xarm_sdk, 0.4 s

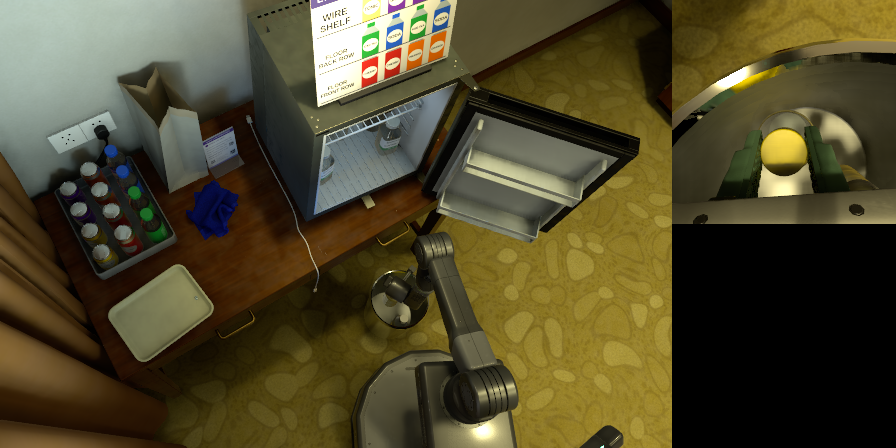R 532 67 201, 30 -22 -93, -59 -81 0, 32. Base. Camera -70 536 2343, 38 -10 -92, -6 -99 9
arm.set_servo_cartesian([532.0, 67.2, 201.4, 179.9, -22.0, -36.0])
arm.set_gripper_position(245)
base.move(0.0, 0.0, 0.0)

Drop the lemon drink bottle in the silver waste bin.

arm.set_servo_cartesian([532.3, 67.2, 201.7, 179.9, -21.9, -36.0])
arm.set_gripper_position(539)
base.move(-0.1, -0.1, 0.0)
